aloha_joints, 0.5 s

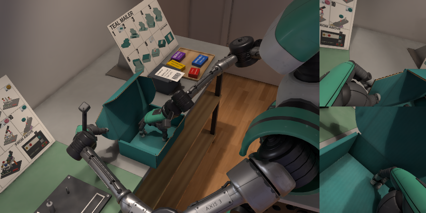R joints 75 32 -91 105 29 -71 78, 515 -23 757, 1 0 -100, 100 9 1, 67, tips 13 4 124, 23 87 125, 6 85 125, -10 41 65, -21 39 58. L joints 56 42 -42 80 91 -55 39, 622 133 880, -17 -83 -53, -96 2 28, 0, tips 15 -36 125, 24 -52 126, 6 -51 126, -10 -40 66, -22 -39 59. Torso joints 202. Base. Camera 84 734 1635, 36 -68 -64, -89 -46 -1
[0.984, 0.740, -0.738, 1.390, 1.595, -0.957, 0.683, 0.01, 0.015, -0.036, 0.125, 0.024, -0.052, 0.126, 0.006, -0.051, 0.126, -0.010, -0.040, 0.066, -0.022, -0.039, 0.059, 1.317, 0.561, -1.585, 1.826, 0.510, -1.242, 1.364, 0.69, 0.013, 0.004, 0.124, 0.023, 0.087, 0.125, 0.006, 0.085, 0.125, -0.010, 0.041, 0.065, -0.021, 0.039, 0.058, 0.202, 0.000, 0.000, 0.000]

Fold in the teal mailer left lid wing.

[0.961, 0.834, -0.797, 1.613, 1.309, -0.858, 1.112, 0.00, 0.017, -0.055, 0.116, 0.021, -0.040, 0.121, 0.005, -0.042, 0.120, -0.009, -0.040, 0.061, -0.020, -0.039, 0.056, 1.300, 0.558, -1.600, 1.806, 0.496, -1.223, 1.369, 0.68, 0.015, 0.007, 0.125, 0.023, 0.087, 0.126, 0.006, 0.087, 0.125, -0.010, 0.041, 0.064, -0.021, 0.040, 0.058, 0.202, 0.000, 0.000, 0.000]
